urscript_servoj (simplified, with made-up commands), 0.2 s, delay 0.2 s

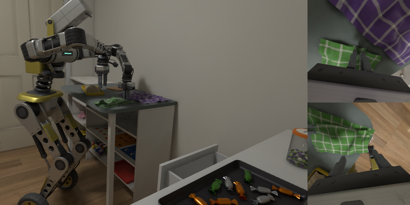R joints 106 17 -100 110 103 -80 87, 343 -3 929, 0 0 -100, 7 -100 0, 80. L joints 102 39 -121 102 95 -66 136, 442 183 816, 0 0 -100, 98 -22 0, 12. Torso joints 350. Base. Camera 848 -1217 1142, -14 96 -23, 98 16 7
right: servoj([1.8587, 0.2894, -1.7437, 1.9264, 1.8019, -1.3905, 1.5198])
right: rq_move(70)
left: servoj([1.7744, 0.6853, -2.1077, 1.7734, 1.6501, -1.1440, 2.3795])
left: rq_move(226)
set_torso([0.350])
set_base([0.000, 0.000, 0.0000])

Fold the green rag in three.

left: servoj([1.7724, 0.6846, -2.1086, 1.7726, 1.6487, -1.1423, 2.3800])
left: rq_move(237)
set_base([0.000, 0.000, -0.0001])
